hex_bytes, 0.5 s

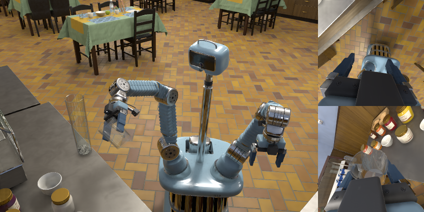R -174 603 786, -2 37 -93, -69 67 28, 80. L 426 741 774, 0 100 0, -100 0 9, 94. Camera 843, 0 52 85, 100 0 0

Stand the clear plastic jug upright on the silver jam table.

7229E2BEE6D37DD37D3D6800800800800800800000
